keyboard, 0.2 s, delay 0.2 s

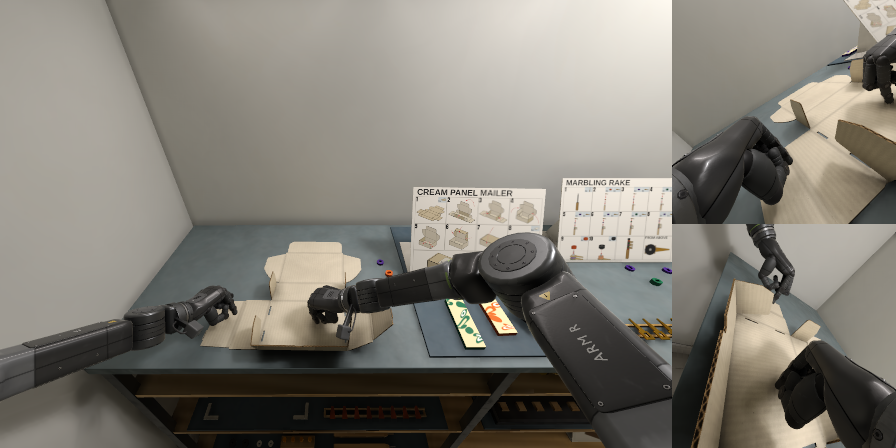R -51 636 439, -19 98 10, -86 -22 45, 0, tips 21 44 80, 18 46 123, 6 44 74, -10 40 66, -22 39 60. L -287 613 449, 33 91 25, -24 34 -91, 0, tips 21 -44 80, 17 -46 124, 6 -44 74, -10 -40 66, -22 -39 60. Base. Head 0 35. Camera 651, 0 57 82, 100 0 0

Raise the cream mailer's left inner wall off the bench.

R> a1 index 0 -3 -1 L> a30 f5 w1 q2 j6
